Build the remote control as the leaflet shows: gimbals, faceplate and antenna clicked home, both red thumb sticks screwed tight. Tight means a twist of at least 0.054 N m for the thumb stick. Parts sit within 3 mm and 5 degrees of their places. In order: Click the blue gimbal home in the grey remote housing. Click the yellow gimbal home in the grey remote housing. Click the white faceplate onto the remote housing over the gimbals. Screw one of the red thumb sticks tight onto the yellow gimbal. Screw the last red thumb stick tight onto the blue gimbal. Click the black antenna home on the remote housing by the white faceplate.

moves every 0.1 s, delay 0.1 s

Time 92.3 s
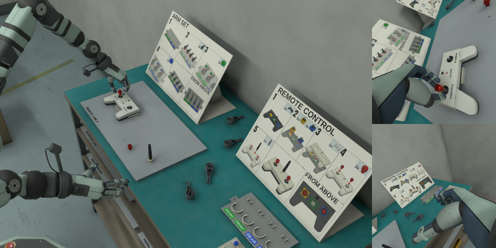C542 R448711435542541581585513449081t513490603i518589604m503590605r489590602e367670356 L431760594500600499400500495023t512478604i520443606m505443605r492466555e372657569

L500499499501446500500
L500499499501446500500
L500499499501446500500
L500499500501446501500
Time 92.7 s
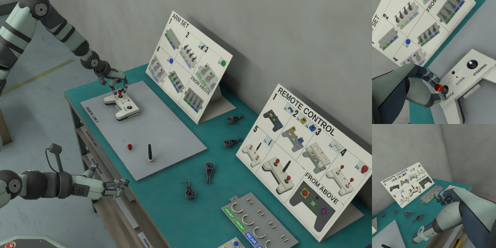C542 R448711435542541581585513449081t513490603i518589604m503590605r489590602e367670356 L431760593501600500432500427023t512478604i520443606m505443605r492466555e383653554

L500500500501445501500
L499500500500445500500
L499499500501445500500
L499499501501445500500
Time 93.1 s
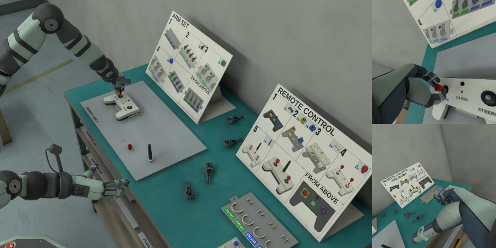C542 R448711434542541581585513449081t513490603i518589604m503590605r489590602e367670356 L431760593501600500504500400023t512478604i520443606m505443605r492466555e395660544

L500499500501446500500
L499500500500446500500
L499500500500446500500
L498500501500446500500
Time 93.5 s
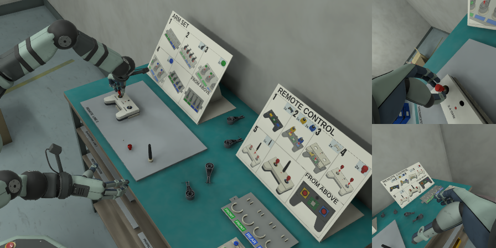C542 R448711434542541581585513449081t513490603i518589604m503590605r489590602e367670356 L432760593501600500574500432023t512478604i520443606m505443605r492466555e404676543

L499499500499447500500
L499499499499448500500
L500499498500458500500
L499498499500470500500e495519516
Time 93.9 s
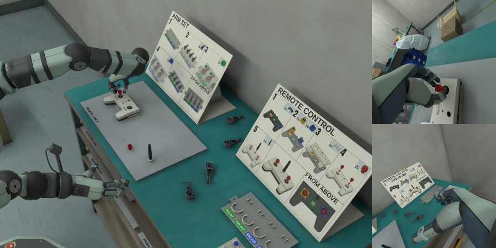C542 R448711435542541581585513449081t513490603i518589604m503590605r489590602e367670356 L432761593500600501600500502023t512478604i520443606m505443605r492466555e408696547

L498498499499484500500
hold
hold
hold
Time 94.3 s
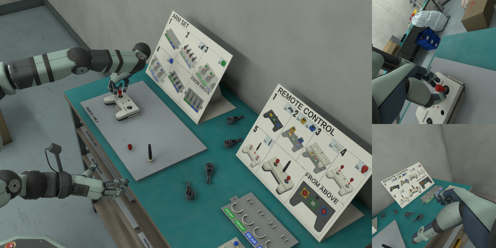C542 R448711435542541581585513449081t513490603i518589604m503590605r489590602e367670356 L431760593500600500598500522023t512478604i520443606m505443605r492466555e407698550

L499499500500500499500t500499501i500504500m500502500
Lt500496501i500507500m500505500
Lt500495500
L498499499t500493500i500507500m500505500
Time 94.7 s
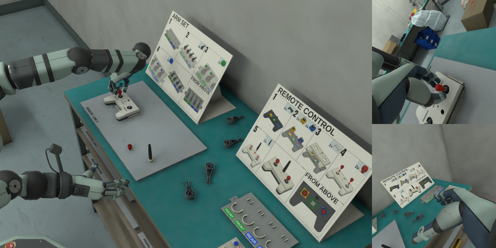C542 R448711435542541581585513449081t513490603i518589604m503590605r489590602e367670356 L432760593501600500598499522017t512477605i520447606m505446605r492466555e407697550

Lt500493500i500504500m500505500
L499499499501501500500i500502499m500505500e499498499
L499499499501509500500t500500499m500506500e500489495
L499499499500518500500t501494498i499506498m500502499
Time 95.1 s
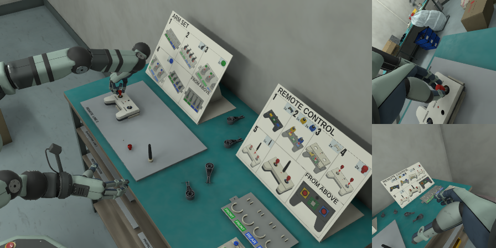C542 R448711435542541581585513449081t513490603i518589604m503590605r489590602e367670356 L432760593501600501598499520010t512472606i521449606m505450606r492466555e407695549

L499500499500530500500r500500498
L499500499500539500500t500493498m500500498
L499499499500543500500i499505499r500500498
L498500499500543500500
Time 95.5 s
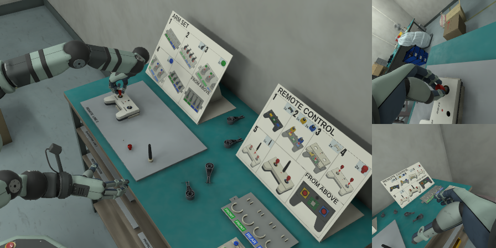C542 R448711435542541581585513449081t513490603i518589604m503590605r489590602e367670356 L432760593501600500597499474009t513472605i521450606m505450605r492466554e406682543

L498500499500544500500r500499498
L499500500500544500500
L499500500500544500500
L499500500500544499500e487473493
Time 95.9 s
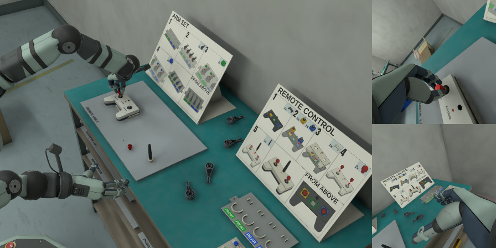C542 R448711435542541581585513449081t513490603i518589604m503590605r489590602e367670356 L432760593500600500562500422009t513472605i521450606m505450605r492465552e401668541

L498500500500543499500
L498500500500543500500
L499500501500543500500
L499500501500544500500
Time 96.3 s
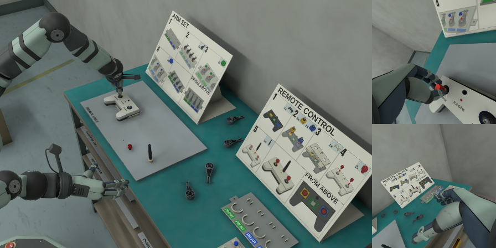C542 R448711434542541581585513449081t513490603i518589604m503590605r489590602e367670356 L431760593501600501503501400009t513472605i521450606m505450605r492465551e395658540

L499500501499544499500
L499501501499544499500
L499501501500543500500
L499500500500544500500
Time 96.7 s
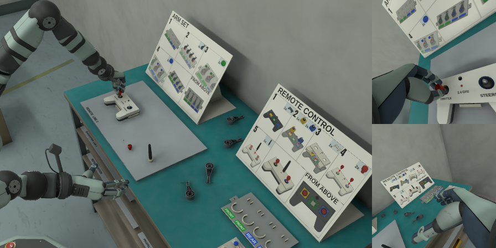C542 R448711434542541581585513449081t513490603i518589604m503590605r489590602e367670356 L431760593501600500443501418009t513472605i521451606m505450605r492465551e386653550

L499500500500544500500
L499501500500544499500
L499500500500545499500
L499500500500545500500
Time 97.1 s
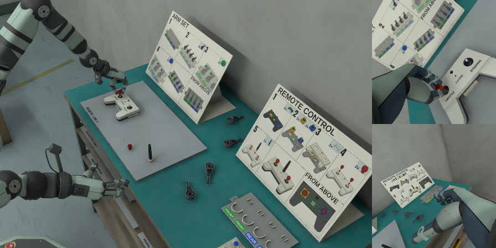C542 R448711435542541581585513449081t513490603i518589604m503590605r489590602e367670356 L431760593501600500406501466009t512472605i521451606m505450605r492465551e377655564

L500500500500545500500
L499500500500544500500
L499500500500544500500e497525522
L499500499500544499500
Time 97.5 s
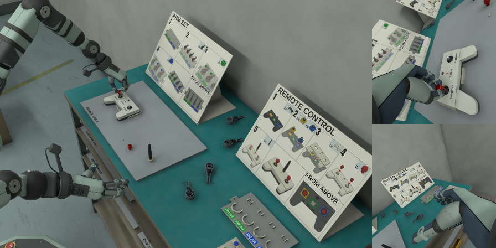C542 R448711435542541581585513449081t513490603i518589604m503590605r489590602e367670356 L431760593501600500405500530009t512472605i521451606m505450605r492465551e375664573

L499500499500544499500
L500500499500544500500
L500500499500544500500
L500500499500543500500
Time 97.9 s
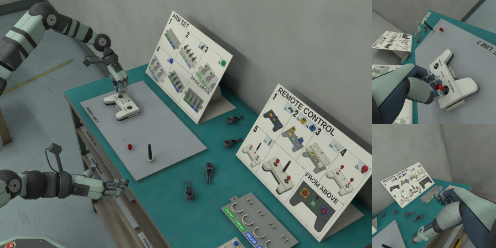C542 R448711435542541581585513449081t513490603i518589604m503590605r489590602e367670356 L431760593501600500442500581009t512472605i521451606m505450605r492465551e377678580

L500500499500543500500
L499499499501543500500
L499499500500543500500
L500499498500542500500
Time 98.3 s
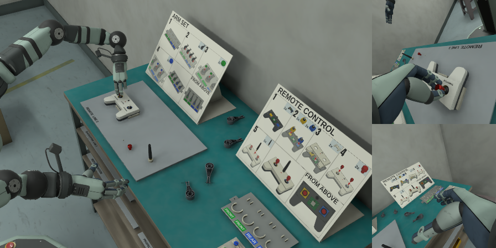C542 R448711435542541581585513449081t513490603i518589604m503590605r489590602e367670356 L431760593501600501501499600009t512472605i521451606m505450605r492465551e380695583

L500499498500534500500
L500499498500525501500
L499499498500514501500
L499499498500505500500
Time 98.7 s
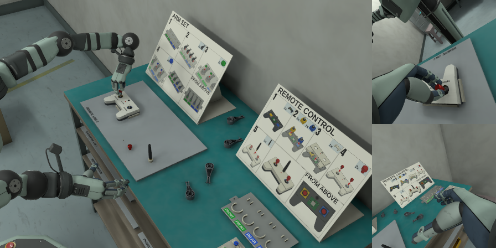C542 R448711435542541581585513449081t513490603i518589604m503590605r489590602e367670356 L431761593500600500544500590009t513472605i521451606m505450605r492465551e386700579

hold
hold
hold
L499499499500502500500t500496499i499504499
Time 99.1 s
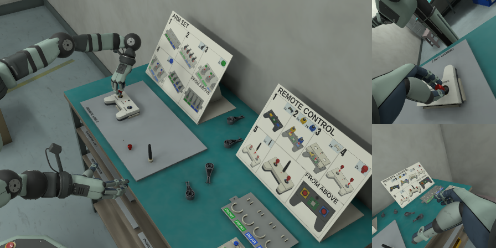C542 R448711435542541581585513449081t513490603i518589604m503590605r489590602e367670356 L431760593501600500546500589009t513472605i521451606m505450605r492465551e386700579

L499499499500504500500t500499500i500501500m500501500
L498499499500504500500t500501500i500499500m500499500
L498499499e502496499
L498499499500492500500t500501500i500499500m500499500e497490503
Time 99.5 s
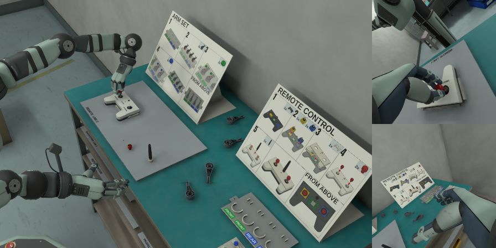C542 R448711435542541581585513449081t513490603i518589604m503590605r489590602e367670356 L431761593501600500550500587012t513473605i521450606m505449605r492465551e387700578

L499499499501480500500t500501500i500499500m500498500
L498500499501464500500t500503500i500497500m500497500
L498500499500453499500t500506500i500492499m500493500r500500501
L498499498499447499500t500505500i499493499m500495500r500501502
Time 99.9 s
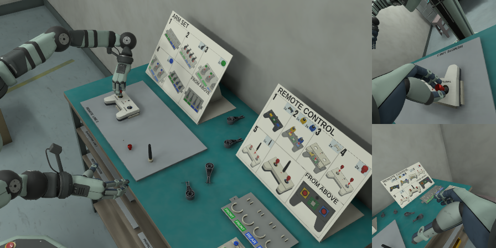C542 R448711435542541581585513449081t513490603i518589604m503590605r489590602e367670356 L431761593501600501506499600018t512476605i521446606m505445605r492465552e380692582

L499499497499446500500t500503500i499496499m500497500r500501503
L499499498500446500500r500501503e489452491
L499499500500446500500
L498500500500446500500
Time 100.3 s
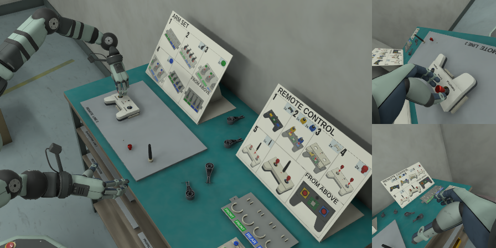C542 R448711435542541581585513449081t513490603i518589604m503590605r489590602e367670356 L432761593501600500434501575024t512479605i520442605m505442605r492466555e374673580

L498500500500446500500
L498500500501446500500
L499499499501446500500
L500499499501446501500
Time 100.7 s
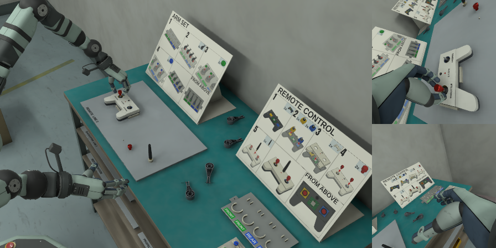C542 R448711435542541581585513449081t513490603i518589604m503590605r489590602e367670356 L431761593501600500400501505024t512479605i520442605m505442605r492466555e372659572

L500499499500447501500
L500500499500447500500
L499500500501446500500
L499499500501445500500
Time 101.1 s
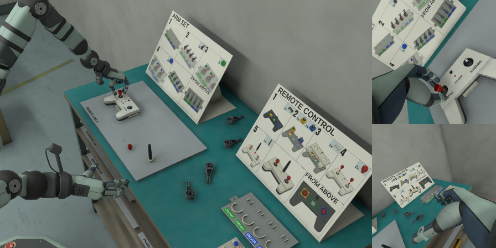C542 R448711435542541581585513449081t513490603i518589604m503590605r489590602e367670356 L431761593500600500425500434024t512479605i520442605m505442605r492466555e380653558

L500499500501445500500
L500499500501445500500
L500499500500445500500
L499499500500446500500
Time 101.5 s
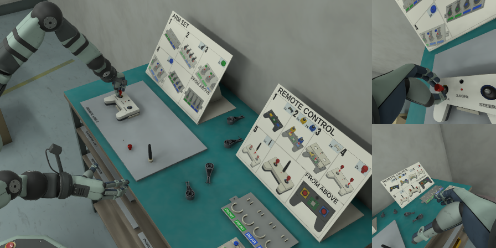C542 R448711434542541581585513449081t513490603i518589604m503590605r489590602e367670356 L432761593501600500494500400024t512479605i520442605m505442605r492466555e393658545

L499499500500446500500
L499500500501445500500
L499500500500445500500
L499500500500447500500
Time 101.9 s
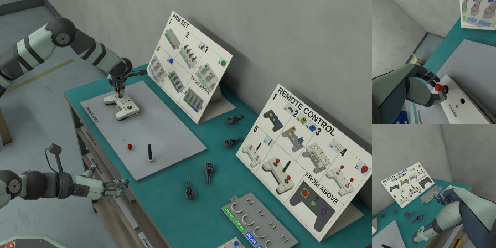C542 R448711434542541581585513449081t513490603i518589604m503590605r489590602e367670356 L432761593501600501567500426024t512479605i520442605m505442605r492466555e402671544

L499499500500447500500
L499499500500446500500
L500499499499448500500e508552510
L500499499499458500500
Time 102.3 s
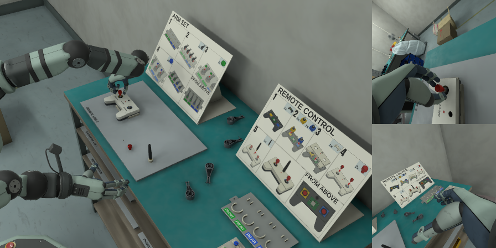C542 R448711435542541581585513449081t513490603i518589604m503590605r489590602e367670356 L432761593501600501600499494024t512479605i520442605m505442605r492466555e408692546

L498498500499470500500
L498498499499484499500
L498498499
L499499499500500500500
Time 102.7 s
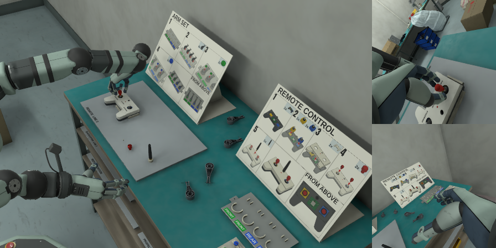C542 R448711435542541581585513449081t513490603i518589604m503590605r489590602e367670356 L432761593501600500598499522024t512479605i520442605m505442605r492466555e407698550

hold
hold
L498499500500500500500t500497500i500502500m500501500
L497498500t500493500i500505500m500505500e501496500
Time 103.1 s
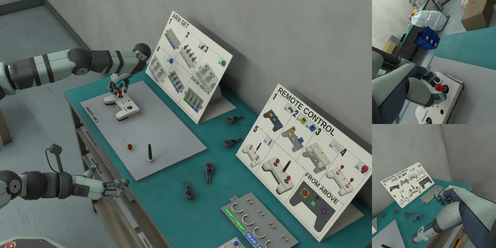C542 R448711435542541581585513449081t513490603i518589604m503590605r489590602e367670356 L432761593501600501598499522024t512479605i520443605m505443605r492466555e407698550

Le500497500
Lt500494500i500505500m500505500
Lt500494500i500505500m500505500
L499499499500501500500t500496500i500505500m500505500
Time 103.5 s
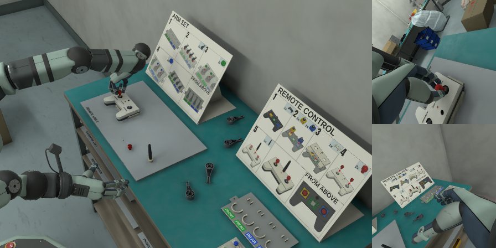C542 R448711435542541581585513449081t513490603i518589604m503590605r489590602e367670356 L431760593500600501598499522012t512472605i520448606m505448605r492466555e407697550

L499499499500508500500t500498499i500501500m500501500e502492495
L499500499500517500500t500494498i499502499m500501499r500500499
L499500499500528500500r500499498
L498500499500537500500r500500498
